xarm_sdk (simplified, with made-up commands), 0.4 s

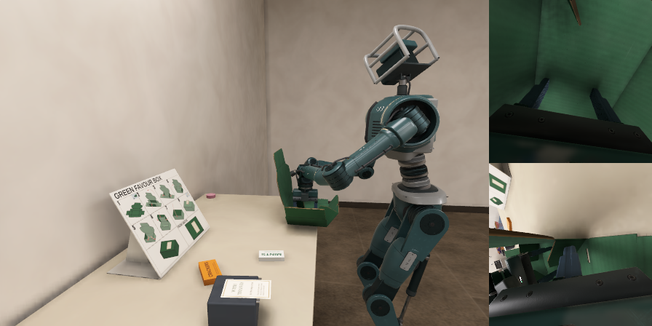R 462 -127 837, 29 64 -71, -1 -74 -67, 0. L 417 26 795, 0 1 -100, -100 1 0, 79. Base. Camera 346 1390 1266, 25 -96 -16, -97 -25 -4
right.set_servo_cartesian([461.7, -127.4, 837.1, -136.9, -11.7, -11.8])
right.set_gripper_position(0)
left.set_servo_cartesian([417.5, 25.7, 794.8, -180.0, 0.4, -90.7])
left.set_gripper_position(611)
base.move(0.0, 0.0, 0.0)

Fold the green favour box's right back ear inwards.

right.set_servo_cartesian([462.9, -121.7, 833.3, -136.8, -11.9, -11.7])
left.set_servo_cartesian([416.7, 26.2, 778.8, -179.8, 0.4, -90.7])
left.set_gripper_position(613)
base.move(0.1, -0.2, 0.0)
